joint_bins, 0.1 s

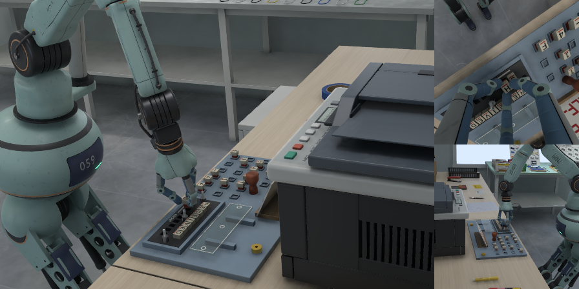R joints 19 36 114 31 30 -74, 406 -91 60, 1 22 -98, 89 44 11, 17, tips 0 -18 146, 13 7 146, -14 9 146. Torso joints 272. Base. Camera 1126 -1231 811, -44 80 -42, 89 44 -9

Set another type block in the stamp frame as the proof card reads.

128 128 128 128 128 128 3 128 128 128 128 128 128 128 128 128 128 128 128 128
